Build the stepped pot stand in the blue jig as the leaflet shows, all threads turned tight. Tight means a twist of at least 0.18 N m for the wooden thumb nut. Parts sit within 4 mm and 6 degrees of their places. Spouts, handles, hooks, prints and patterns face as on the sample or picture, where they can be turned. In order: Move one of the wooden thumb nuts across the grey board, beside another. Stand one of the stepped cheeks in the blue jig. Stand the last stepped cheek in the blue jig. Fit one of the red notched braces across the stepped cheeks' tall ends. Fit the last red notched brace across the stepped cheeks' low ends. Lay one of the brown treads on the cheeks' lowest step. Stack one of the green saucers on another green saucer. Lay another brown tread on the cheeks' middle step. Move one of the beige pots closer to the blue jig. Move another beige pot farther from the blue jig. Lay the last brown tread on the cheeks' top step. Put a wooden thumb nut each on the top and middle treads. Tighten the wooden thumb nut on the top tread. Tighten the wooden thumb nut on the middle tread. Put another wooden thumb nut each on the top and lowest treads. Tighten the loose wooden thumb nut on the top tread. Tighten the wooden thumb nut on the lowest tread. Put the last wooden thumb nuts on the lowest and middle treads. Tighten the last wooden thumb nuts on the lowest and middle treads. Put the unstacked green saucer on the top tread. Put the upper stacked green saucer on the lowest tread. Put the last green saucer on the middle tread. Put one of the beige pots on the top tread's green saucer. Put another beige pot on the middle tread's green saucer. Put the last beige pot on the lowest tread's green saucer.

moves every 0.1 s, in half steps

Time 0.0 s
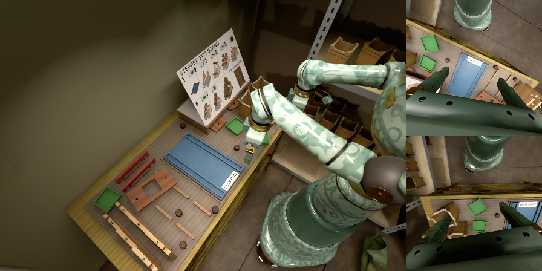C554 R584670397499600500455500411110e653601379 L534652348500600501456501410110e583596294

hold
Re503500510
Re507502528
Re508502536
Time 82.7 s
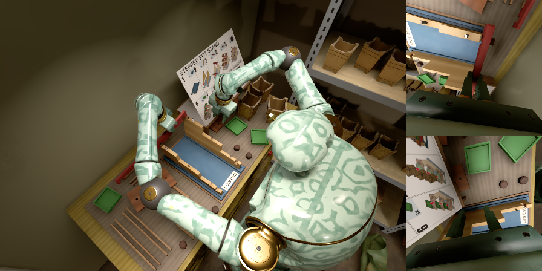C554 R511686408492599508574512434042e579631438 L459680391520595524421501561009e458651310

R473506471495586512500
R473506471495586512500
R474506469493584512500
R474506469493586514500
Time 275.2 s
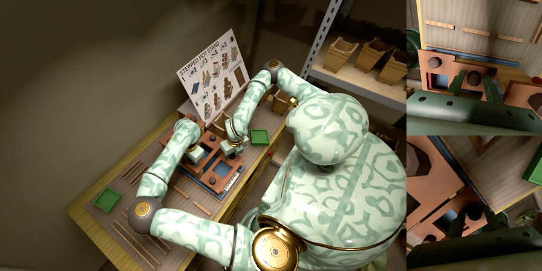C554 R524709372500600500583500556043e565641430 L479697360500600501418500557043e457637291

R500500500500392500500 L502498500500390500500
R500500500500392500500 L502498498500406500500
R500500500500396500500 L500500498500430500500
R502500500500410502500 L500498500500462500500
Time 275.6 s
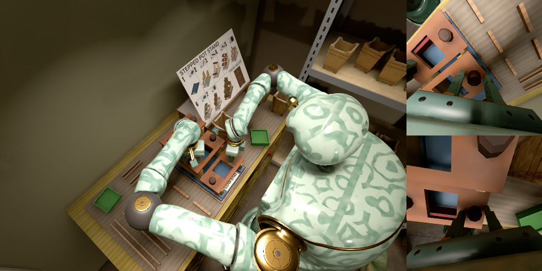C554 R524709372500600501528499596043e566646430 L480696360500600501400500498043e457631292

R502500498500432502500e506524500
R500498498500464500500 L500498500500498500500
R500498500500488500500 L500500498
R500498500
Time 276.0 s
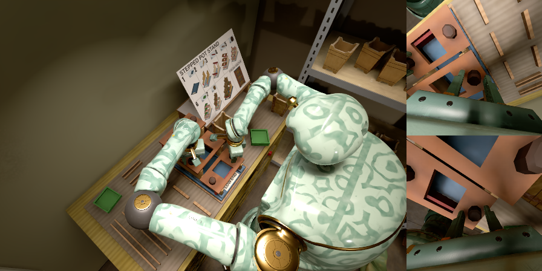C554 R524709372500600500487499599043e567649430 L479696360500600501401500486043e457631292

hold
hold
R502500500500500500477 L502498500500500500477
hold
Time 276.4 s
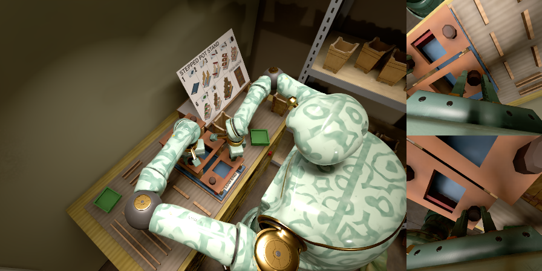C554 R524709372499600500487499599029e567649430 L480696360500600500401500486029e457631292

R502498500
R502498500500506500500 L502498500502506500500
R502498500500528500500 L502498498502530500500
R502498500500556500500 L502498498500558500500
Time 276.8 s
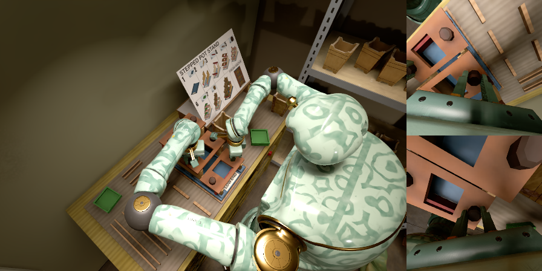C554 R524709372499600500496500600029e567649430 L480696360500600501400500495029e457632292

R502498500500582500500 L502498498500584500500
R502498500500600500500 L502498498500604500500
R502498500500608500500 L502498500500610500500
R502498498500608500500 L502498500500610500500
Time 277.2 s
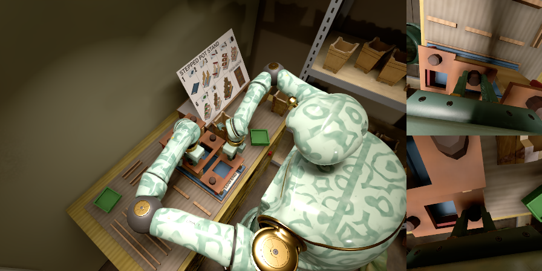C554 R524709372499600501559500581029e566644430 L480696360500600501420500560029e457637291

R502498498500608500500 L502498498500612500500e500538498
R502498498500608500500 L502498498500610500500
R502498498500606500500e496482498 L502498498500610500500
R502498498500608500500 L502498500500612500500
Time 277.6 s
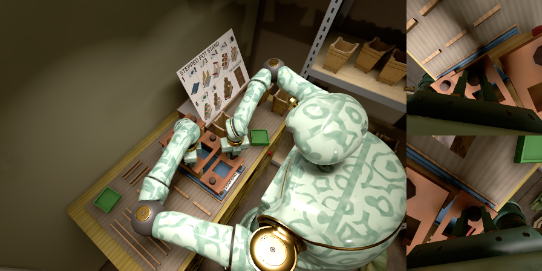C554 R524709372500600501600500506029e565639430 L479697360500600501499499600029e457645291

R500498498500610500500 L502498500500612500500
R500498498500608500500 L502498498500610500500
R500498498500608500500 L502498498500610500500e508536504
R500498498500608500500 L502498500500612500500
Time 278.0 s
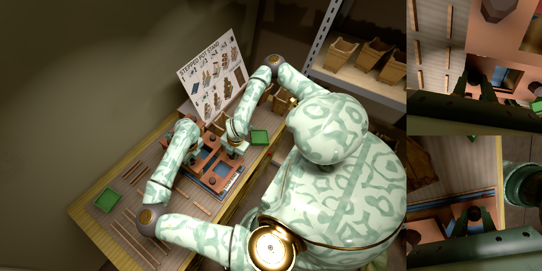C554 R524710372500600501574501433029e564633429 L479697360500600501571499570029e458652291

R500498498500608500500 L502498500500612500500
R500498498500608500500 L502498500500612500500
R500498498500606500500 L502498498500610500500e512534507
R498498498500608500500 L502496498500610500500
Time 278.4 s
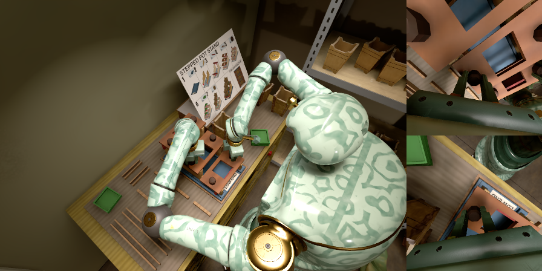C554 R524710372500600500505500400029e562627427 L480697360500600500600500496029e460659292

R498500498500606500500 L502496500500610500500
R500500500500608500500e496480494 L502498500500610500500
R500500500500608500500 L502498500500610500500e516536509
R500500500500610500500 L502496500500608500500
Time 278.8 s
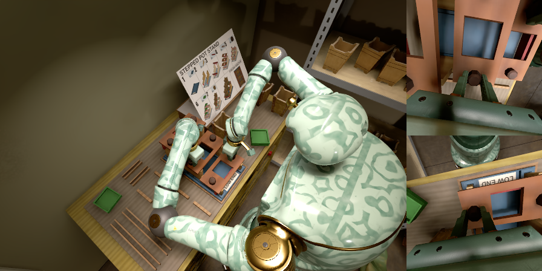C554 R524710372500600500441500420029e561622426 L480697360500600500574500432029e463666294

R500500500500608500500 L502496500500592500500
R500500500500602500500 L500498500500568500515
R500500500502586500500 L500498500500538500500
R500498500502568500515
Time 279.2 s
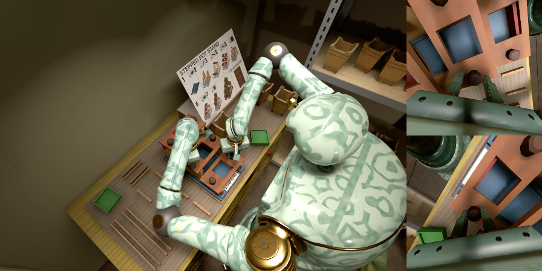C554 R524710372500600500401500486030e560617423 L480697360500600500530500405044e465670295

R500498500500536500500
R500498498500514500500
hold
R500500500
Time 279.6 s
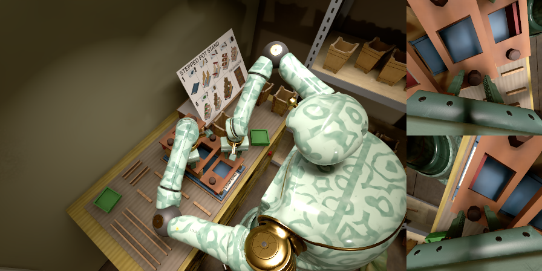C554 R524710372500600500400500497044e559615422 L480697360500600500530500405044e465670295

hold
hold
hold
R502498498500470500500 L502498498500470500500
R502498500500440500500 L502498498500440500500e494488496
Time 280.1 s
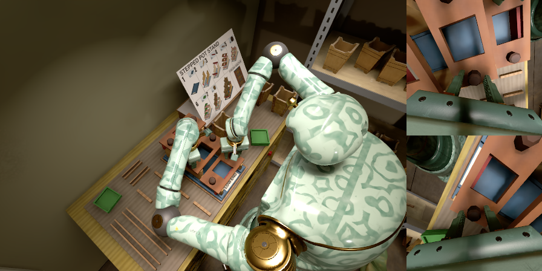C554 R524710372500600500402500482044e559616422 L480696360500600500544500410044e464669295

R502500500500416500500 L502498500500414500500
R500500500500402500500e509532518 L502500500500398500500
R500500498500394500500 L500500500502390500500
R500500500500392500500 L500500498502390500500
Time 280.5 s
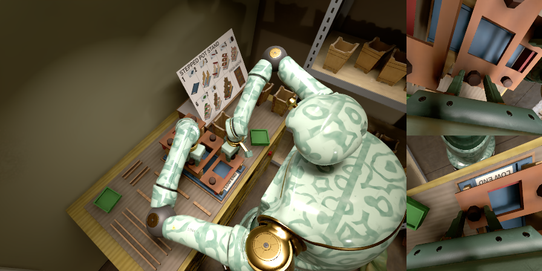C554 R524710372500600500430500428044e561622425 L480697360500600500589500454044e461664293

R500498500500394500500 L500496498500392500500e490468494
R502498498500394500500 L502498498500392500500
R502500498500394500500 L502498500500392500500
R500500500500392500500 L500500500500390500500
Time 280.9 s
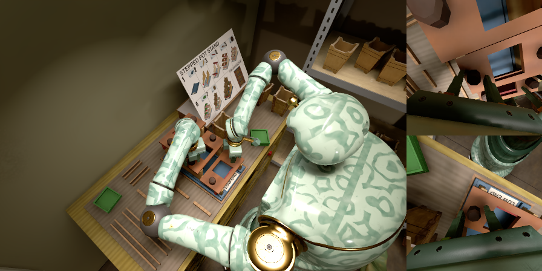C554 R524710372500600500501500400044e562627427 L480697360500600500595500532044e459656292

R500500500500392500500 L500498500500390500500
R502500500500392502500 L500498500502390500500e492470496
R502500498500394502500 L500498498502392500500
R500498498500394500500 L500498498500390500500
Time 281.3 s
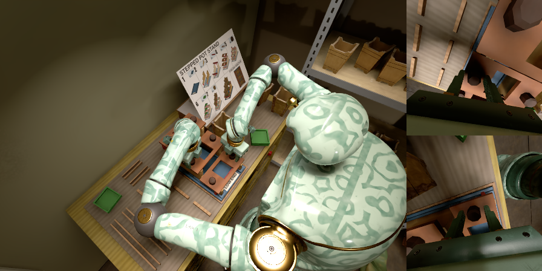C554 R524710372499600500578501437044e563633429 L479696360500600501534499594044e457649291

R500498500500392500500 L502498500500388500500
R500500500500392500500 L502498500500388500500
R502500500500392500500 L502498498500390500500e498472500
R500500498500392500500 L500498498500390500500
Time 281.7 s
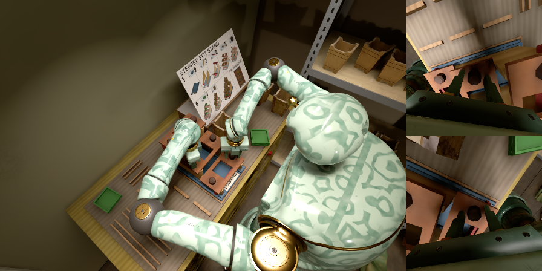C554 R524710372500600500600500501044e564637430 L480696360500600501464499593044e457642291

R500500498500392502500 L500500500500390500500
R500500500500392502500e508532502 L502500500500388500500
R502498500500392500500 L502498500500388500500
R502498500500394500500 L502498498500392500500
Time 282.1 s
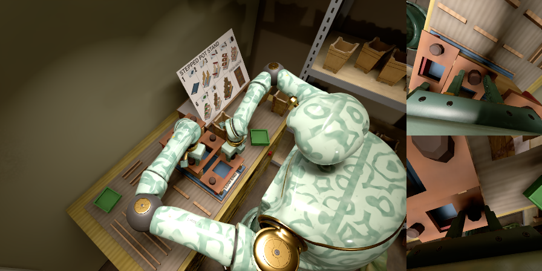C554 R524710372500600500570500572044e566643430 L480696360500600501407500538044e457635292

R500500500500394502500 L500500498500392500500
R500500500500394502500 L500500500500392500500
R502500498500414500500 L500498500500410500500
R502500498500436500500 L502498500502434500500
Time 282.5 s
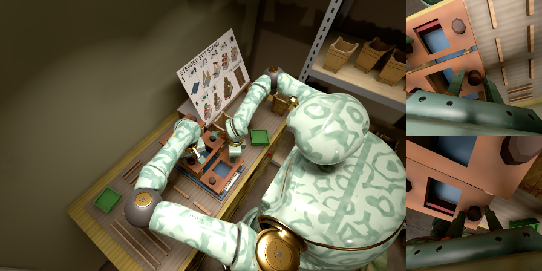C554 R524710372500600500504500600044e567648430 L480696360500600500406500465044e458628293

R500498498500462500500 L502498498502462500500
R500498500
L500498500
hold
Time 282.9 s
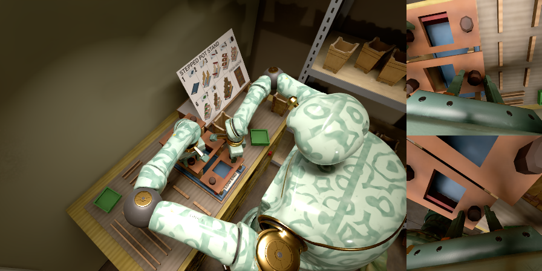C554 R524710372500600500487500599044e567649430 L480696360500600501414500450044e458627292

hold
hold
R502500500500500500477 L500498500500500498477
hold
hold
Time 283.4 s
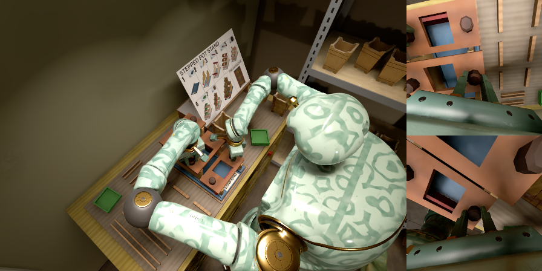C554 R524710372500600500487500599029e567649430 L479696360501600501413501450029e458627292

R502500498500506502500 L502500500500504500500
R502500498502528502500 L502500500500528500500
R502500498500556500500 L502500500500558500490
R502500498500584500490 L502500500500586500500
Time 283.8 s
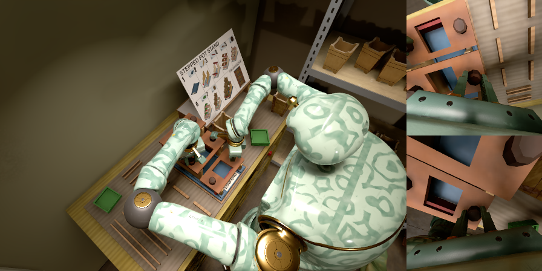C554 R524710372499600500501500600029e567648430 L480696360500600501407501462028e458629292

R502500498500600500500e494482500 L502500500500600500500
R502500498500606500500 L502500500500608500500
R500500498500606500500 L500500500500610500500
R500500498500606500500 L500500500500612500500
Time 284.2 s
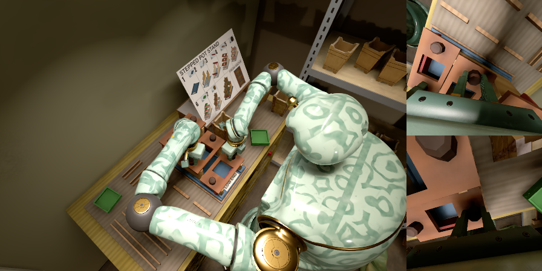C554 R524710372499600501567500574029e566643430 L480696360500600501406500533028e457635291

R500500498500606500500 L500500500500610500500e500540500
R500500498498610500500 L502500500500612500500
R500500498498608500500 L502500500500610500500
R500500498500606500500 L502500500500608500500
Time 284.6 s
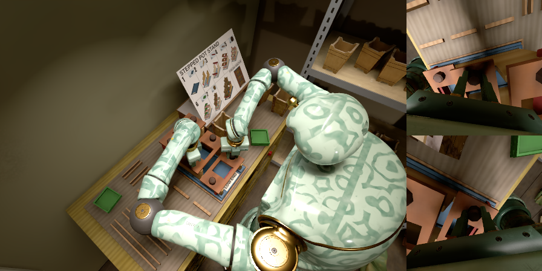C554 R524710372499600501600501495029e564637430 L480696360500600500468500595028e457643291

R500500498500608500500 L502500500500610500500
R500500498500610500500 L500500500500612500500
R500498498500608500500e496482498 L500500500500610500500
R500498498500608500500 L500500500500610500500
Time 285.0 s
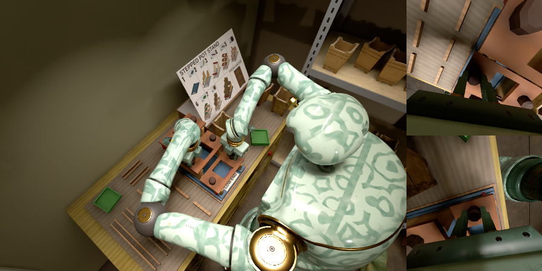C554 R524710372500600501567501426029e563632429 L479696360500600501546499589028e457649291

R500498498500606500500 L500500500500608500500e510542505
R500498498500606500500 L500500500500608500500
R500498498500606500500 L502500500500608500500
R500498498500608500500 L502500500500610500500
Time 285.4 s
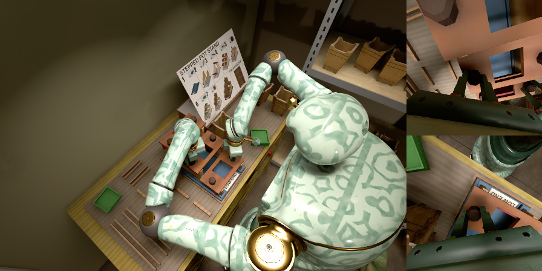C554 R524710372500600501495501400029e562627427 L479697360500600501596500529028e459657292

R500498498500608500500 L502500500500610500500
R500498498500608500500 L502498500500610500500
R500498498500608500500 L502498500500610500500e516538509
R500498498500608500500 L502498500500610500500
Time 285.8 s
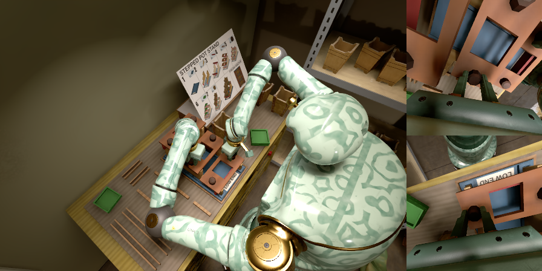C554 R524710372500600500426500433029e560621425 L479697360500600500587500451028e462664293

R500498498500604500500 L502498500500606500500
R500498498500586500500e496482492 L502498500500590500500
R500498498500566500515 L502498500500568500515
R500498498500538500500 L502498500500538500500
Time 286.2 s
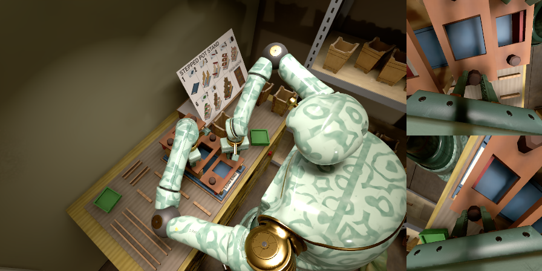C554 R524710372500600500400500490040e559617423 L479697360500600501540500408043e464669294

hold
L500500500
hold
hold
